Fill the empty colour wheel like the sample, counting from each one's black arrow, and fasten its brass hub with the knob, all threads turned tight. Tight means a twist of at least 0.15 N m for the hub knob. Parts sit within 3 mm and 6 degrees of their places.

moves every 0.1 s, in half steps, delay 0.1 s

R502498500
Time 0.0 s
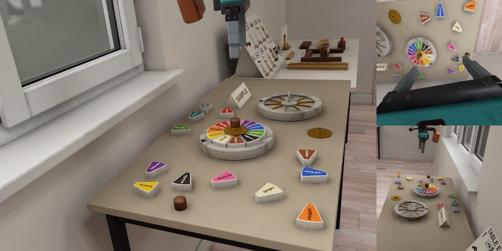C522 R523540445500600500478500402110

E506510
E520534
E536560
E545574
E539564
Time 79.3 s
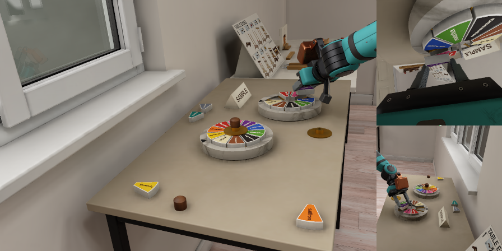C522 R583595539481557580402499478053

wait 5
R501498496
hold
hold
hold
R500500498498500500500
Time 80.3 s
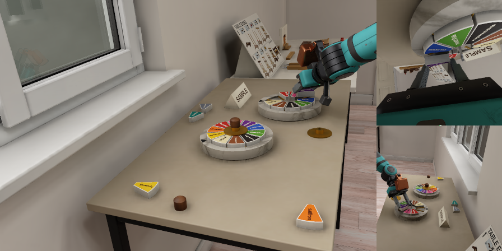C522 R583596539482557580402500478053

R498502498
R498508498
R498514498
R500516498
R502516498
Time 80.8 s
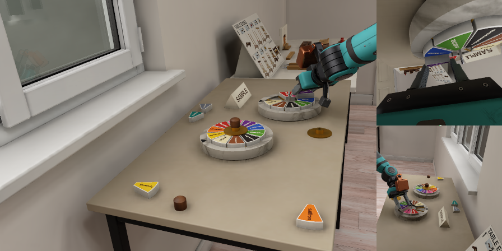C522 R583598539482558580402500478053

R502514498
R502510498
R500508498
R500504498
R501502496
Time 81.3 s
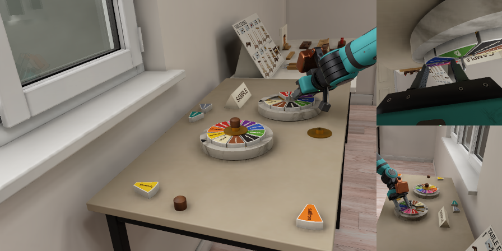C522 R583601539482558580402500478053

hold
hold
hold
R502498498500500500510
R502498498500500500509
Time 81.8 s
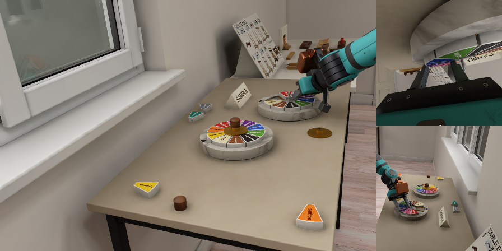C522 R583602539482558580402500478053

hold
R500498498
R500488498
R500472498
R499442487505498503500
R493412468510496508500
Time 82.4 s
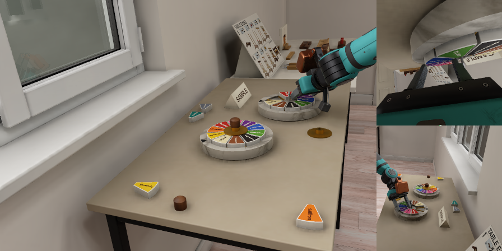C522 R583600539482558580402500478062

R484402435512492509500
R473414397510486509500
R465440368506482508500
R461462353502478507500
R458478346501476504500
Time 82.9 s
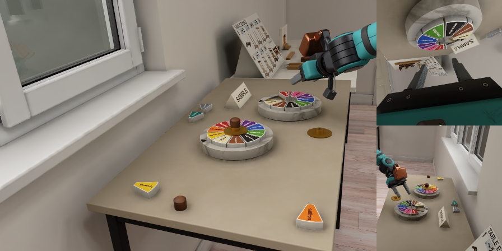C522 R579584524473551582404496471062

R457488343501474504500
R458496342499472502500
R457502342497470503500
R458506342497468501500
R457510339496466500500
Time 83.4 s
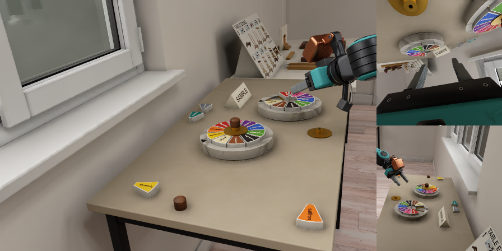C522 R570581491458549576411494454062

R456512339496462500500
R458516338494462498500
R457518339494460498500
R457520338494460495500
R458524337494460495500
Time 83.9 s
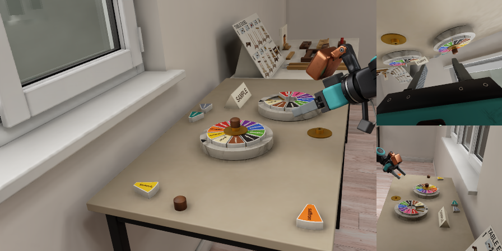C522 R561583457440551562426493434062

R459526337493460493500
R459530338495460491500
R459532338494460489500
R461538339495460486500
R463542341495462484500
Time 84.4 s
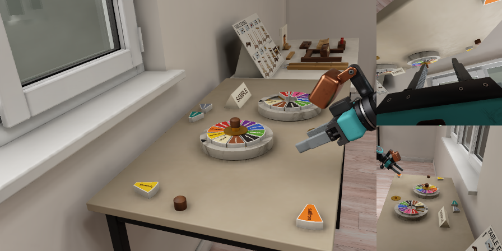C522 R552589423429556542447495416062

R468548357497466483500
R472552380498472483500
R482550414499480483500
R488544449499488487500
R496532476501494491500
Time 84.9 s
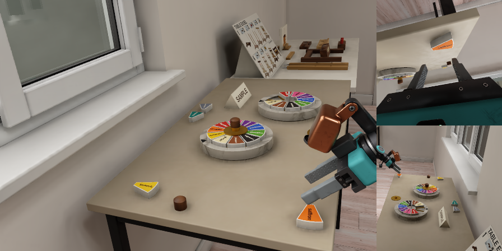C522 R546598395429565525466499406062

hold
R501506497499498498500
hold
hold
hold
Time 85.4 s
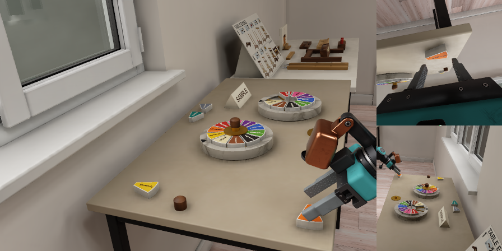C522 R545603392430568523469500405062

hold
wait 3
R503504501500500500509
R503512501
R503518501
R503520501
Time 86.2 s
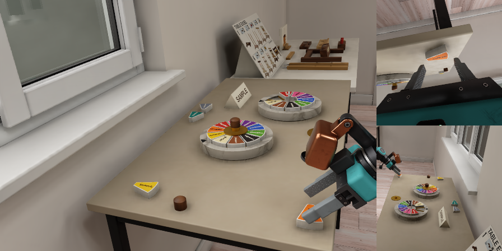C522 R545604392431568523469500405071

R503518501
R502512499
R502506499
hold
hold
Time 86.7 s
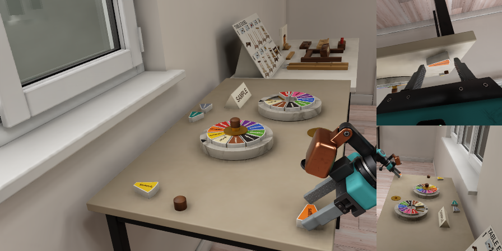C522 R545607392431568523469500405071

hold
R502498499500500500475
hold
hold
hold
R500494500
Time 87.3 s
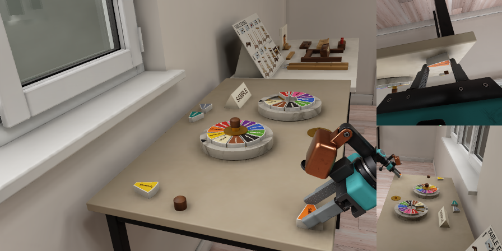C522 R545608392431568523469500405053

R500480500499500503500
R502462506499504504490
R505438534497514509500
R506424570494528513500
R509424609490542514500
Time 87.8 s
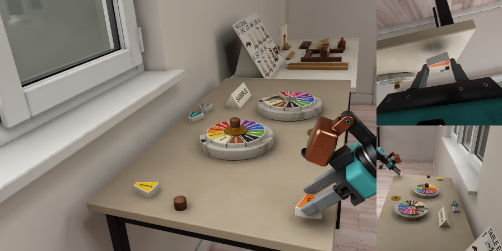C522 R545601395430566525465498406053

R513434635488552513500
R515446648488558512500
R517456654486560512500
R516462657486560512500
R520466658486560512500
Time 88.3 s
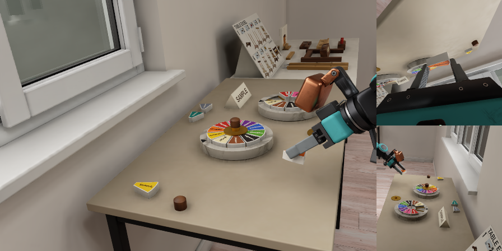C522 R548589424437564544434484427053

R519470658487562510500
R520474659489562509500
R521476659490562508500
R523478658490562506500
R524482658490564502500
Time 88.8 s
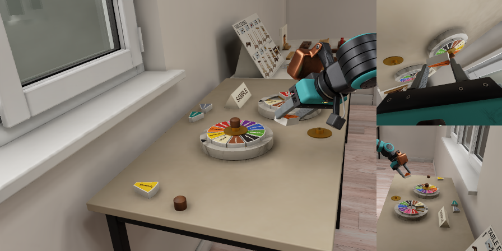C522 R551583457455565561411473464053

R526484657492566497500
R526488657494568492500
R527488655493570489500
R526492655494574488500
R529494654495574484500
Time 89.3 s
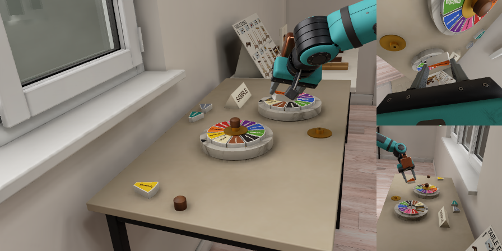C522 R556580491490571570404475512053

R529498651495576483500
R528500650494574481500
R527508647497574482500
R525514644496570481500
R525528639497566482500
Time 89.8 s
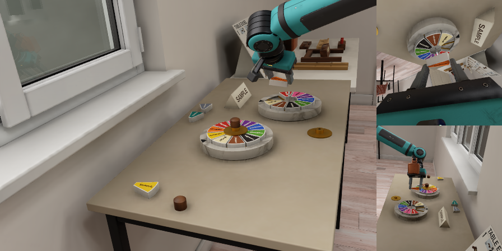C522 R562581523535573559422487561053

R521542628497558484500
R517560599495544485500
R512568566496530486500
R507560532495516489500
R504542512495506492500
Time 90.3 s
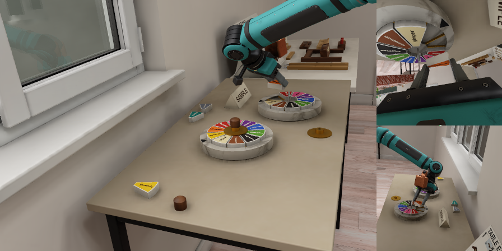C522 R565592545560569540447497585053

R502522501
R501508498
hold
hold
hold
hold
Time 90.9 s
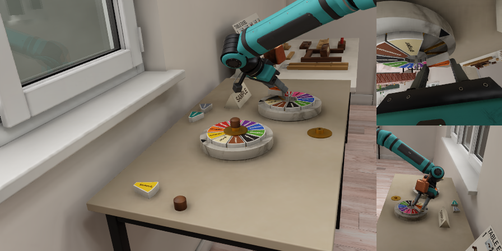C522 R565596546563568538448500586053

hold
hold
R502496497
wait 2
R499500497
R499502497
R499510497
R500514496
R502518497
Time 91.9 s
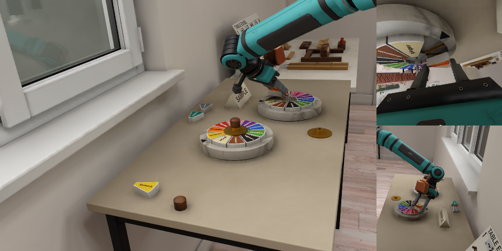C522 R565598546563568538448500586053

R501516498
R501514498
R501512498
R502508497
R502506497
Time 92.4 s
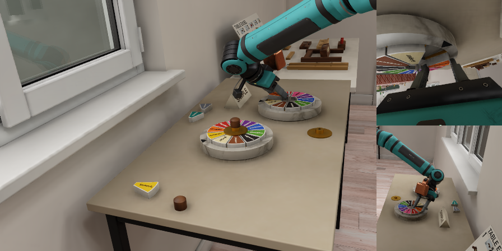C522 R565601546563568538448500586053

hold
R499500497
hold
hold
R501498498500500500510
R501498498500500500509
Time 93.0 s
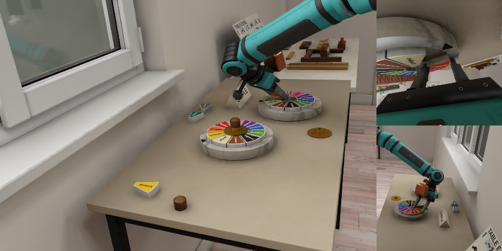C522 R565602546563568538448500586054

hold
R501496498
R501488498
R501472498
R491448488495492504500
R473426467485480510500
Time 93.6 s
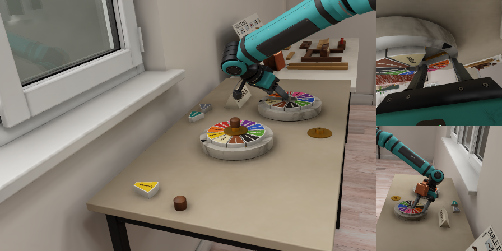C522 R565601546563568538448500586062

R453424447470462514500
R437440429458444516500
R427464420452430517500
R421482415454422518500
R420490416460418522500
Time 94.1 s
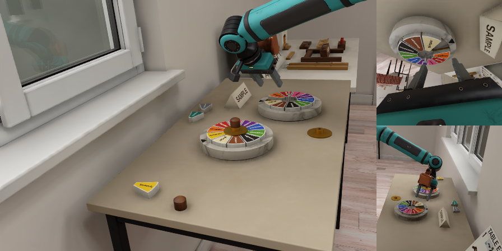C522 R555589535545581537425512566062

R418494415466416525500
R417496414473414527500
R417498412479412526500
R415500411485410527500
R414500407490410529500
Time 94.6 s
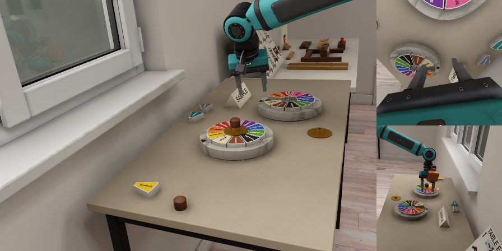C522 R538588517509594533400507507062

R412500406494410528500
R410500400499408526500
R409504396502408524500
R407506392503408520500
R407506388503408517500
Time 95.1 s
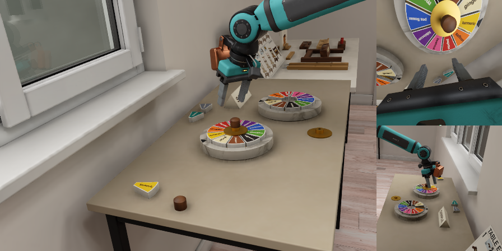C522 R519588497473594522418490443062

R408508387499406513500
R411510387496406511500
R413512387493406511500
R415512386490406513500
R420512387487406514500
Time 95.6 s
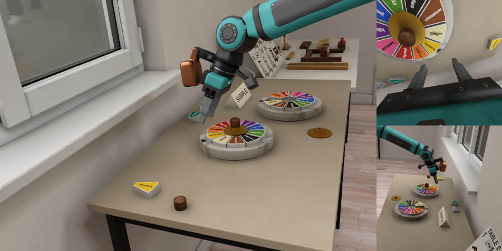C522 R499590474457590497474484405062

R422512391484408518500
R426514392482410522500
R426514393481412529500
R426514393481414536500
R425516396479418543500
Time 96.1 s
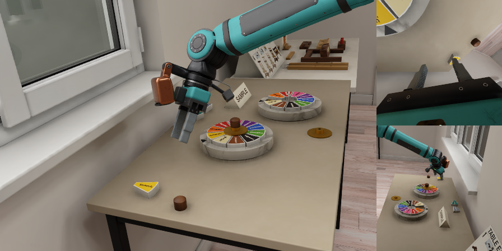C522 R482593451461583460541477412062

R424520397481424550500
R430524404484434552500
R437528414487446552500
R452530436489462540500
R469532460494478525500
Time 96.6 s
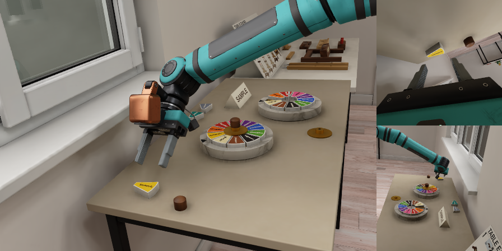C522 R467597430465564431586492449062

R487526480
R497514490497498504500
hold
hold
hold
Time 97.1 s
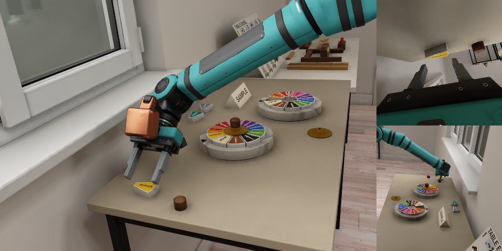C522 R463602425465557426591500458062

hold
R503504501500500500509
R504512503
R504518503
R503520501
R502518499
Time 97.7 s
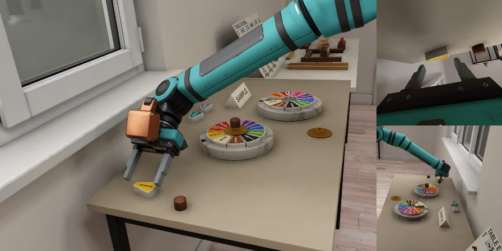C522 R463604425465557426590500457071

R502514499
R502508499
hold
hold
hold
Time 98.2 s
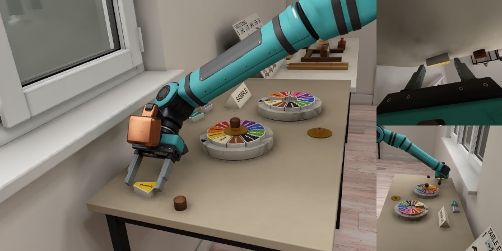C522 R463607425465557426590500457071

R502498499500500500475
hold
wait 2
R501494497
R502480499
R506462504504504498490
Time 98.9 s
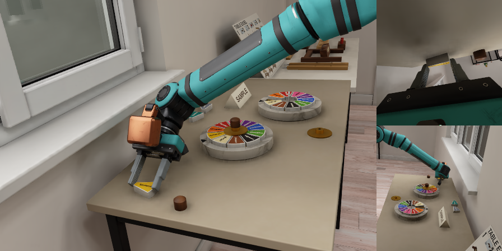C522 R463607425465557426590500457053

R524444528510516484500
R547434557517532470500
R565440581524552459500
R574454594528566456500
R575466599530576463500
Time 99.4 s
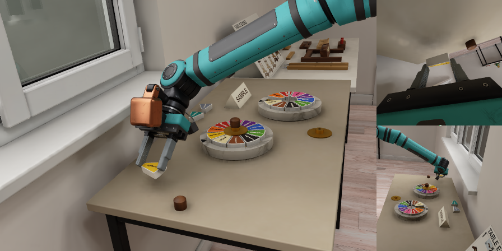C522 R469597433463568436582491444053

R574472602532582470500
R573474604533586482500
R574476606531590490500
R579476609529592501500
R583476613524592509500
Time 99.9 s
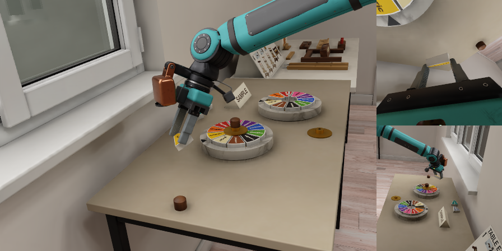C522 R485592455453586478534494406053

R588476617519590514500
R593476621515590517500
R599478622509588517500
R603480623503588514500
R606484621498588507500
